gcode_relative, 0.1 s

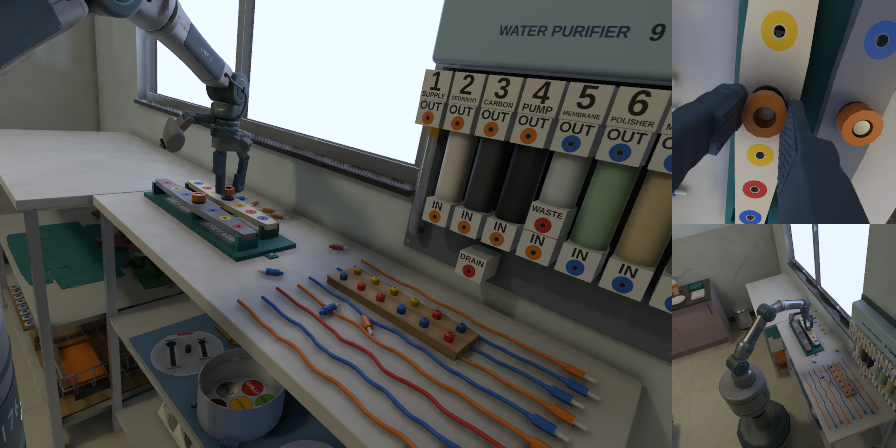R 530 463 918, 0 -1 -100, -98 -18 0, 30. Base. Camera 292 -493 1197, 50 80 -33, 87 -48 15

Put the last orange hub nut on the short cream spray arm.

G91 G1 X0.5 Y2.7 Z-1.0 A-0.3 B-0.1 C-11.0 S20.3
